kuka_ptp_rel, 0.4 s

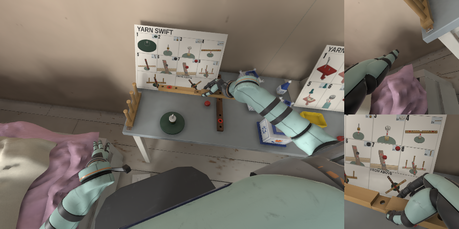R joints 1 51 -9 112 54 -58 92, 457 -314 132, 23 59 -77, 82 -54 -17, 14, tips 15 20 105, 16 54 106, 6 38 53. L joints 2 27 -46 125 15 -110 93, 317 164 53, -2 14 -99, -99 -17 0, 24, tips 47 -87 63, 23 -120 82, 4 -127 88. Torso joints 280. Base. Camera 111 -17 671, 45 -19 -87, -33 -94 4

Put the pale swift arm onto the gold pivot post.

R: PTP_REL {A1 5.29, A2 4.48, A3 -6.51, A4 -4.56, A5 15.61, A6 8.75, A7 -21.86}
R: GRIP(0.0)
R: SET_thumb({thumb_x 1.5, thumb_y 0.0, thumb_z -0.3})
L: GRIP(23.8)
